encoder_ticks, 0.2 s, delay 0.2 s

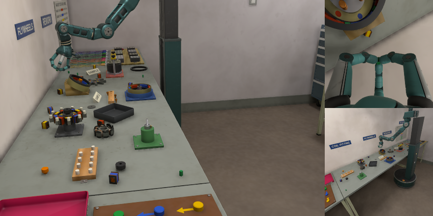R joints -25 39 66 -5 -114 -12, 594 236 922, 45 26 -85, 68 52 52, 6, tips 0 -12 135, 9 5 136, -10 6 135. Torso joints 727. Base. Camera 301 2089 1321, -16 -93 -34, -98 18 -2
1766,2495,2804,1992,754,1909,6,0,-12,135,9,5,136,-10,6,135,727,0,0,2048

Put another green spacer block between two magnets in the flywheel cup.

1701,2493,2804,2174,752,2188,0,0,-4,130,-2,-2,127,1,-2,126,727,0,0,2048
